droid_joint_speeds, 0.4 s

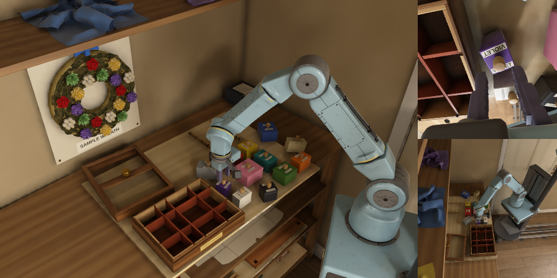R joints 2 37 7 104 -20 46 22, 568 25 105, 0 -1 -100, -41 -91 1, 28. Torso joints 530. Camera 243 956 1015, 29 -74 -60, -93 -37 0

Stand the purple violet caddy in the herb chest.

[0.01, 0.01, 0.00, 0.01, 0.00, -0.02, -0.01, 0.61, 0.000]
